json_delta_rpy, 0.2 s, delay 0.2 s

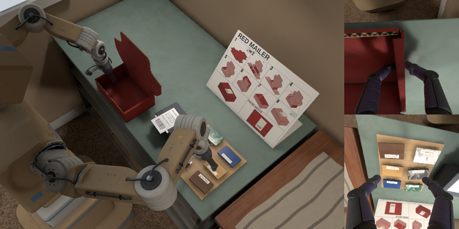R 432 -487 890, 21 0 -98, 3 100 0, 95, tips 0 -56 146, 0 56 146. L 492 116 782, 15 -2 -99, 15 99 0, 8, tips 0 13 145, 0 -12 146. Base. Camera -7 -754 1985, 39 37 -84, 69 -73 0

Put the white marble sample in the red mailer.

{"left": {"grip": 0.23, "thumb": {"thumb_x": 0.0, "thumb_y": -1.6, "thumb_z": 0.9}, "index": {"index_x": 0.0, "index_y": 1.4, "index_z": 1.0}}}
